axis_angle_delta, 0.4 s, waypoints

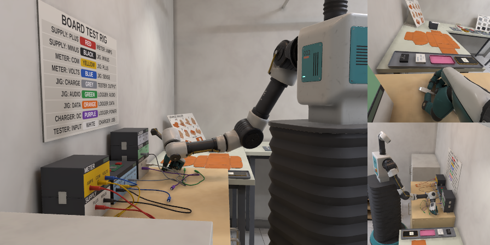R 372 -572 866, 28 -34 -90, -77 -64 0, 2, tips 18 34 106, 20 57 107, 7 44 66, -10 41 58, -21 40 53. Base. Camera 699 767 1198, -29 -95 -8, -96 29 -1

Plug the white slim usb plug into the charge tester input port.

position: 0.0 0.0 1.4; rotation: 0.96 0.20 -0.21 0.1; gripper: 0.0; thumb: 0.0 0.5 -0.2; index: 0.0 -0.6 -0.3; middle: 0.0 0.1 -0.4; ring: 0.0 0.1 -0.2; little: 0.0 0.1 -0.2
base: 0.0 0.0 0.0
